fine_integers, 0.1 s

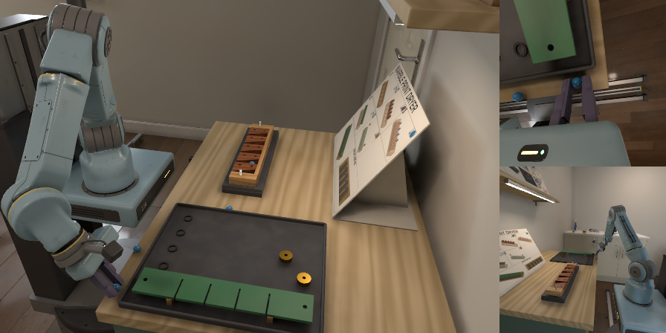R 329 -459 21, 50 1 -87, 2 -100 -1, 15. Base. Camera 655 -872 575, -16 84 -53, 98 20 2
32885,-45896,2116,-30242,-221,-8101,1505,0,0,0

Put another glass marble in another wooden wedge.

32883,-45898,4790,-30243,-219,-8094,1306,1,-18,0
